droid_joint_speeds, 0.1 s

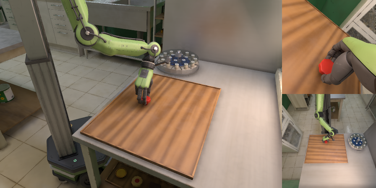R joints 2 28 74 -102 129, 314 -459 39, 0 1 -100, -72 -69 -1, 40, tips 15 20 124, 24 74 125, 6 74 125, -10 40 61. Torso joints 865. Base. Camera 7 -1146 568, 32 77 -56, 92 -39 -1

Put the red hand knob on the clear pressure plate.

[0.00, 0.00, 0.00, 0.00, 0.00, 0.74, 0.000, 0.000, 0.000, 0.000, 0.000, 0.000, 0.000, 0.000, 0.000, 0.000, 0.000, 0.000, 0.000, 0.000, 0.000, 0.00]
